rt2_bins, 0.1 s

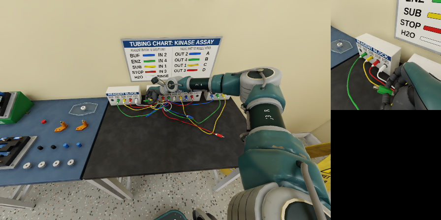R 655 -154 107, -5 57 -82, 100 4 -3, 0, tips 16 36 105, 18 57 108, 7 45 63, -10 43 56, -22 42 51. Base. Head -24 46. Camera 128 -38 595, 63 -28 -72, -40 -91 0

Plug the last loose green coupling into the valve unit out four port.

0 128 128 128 128 128 128 255 128 128 128 128 128 128 128 128 128 128 128 128 128 128 128 128 128 128 128 128
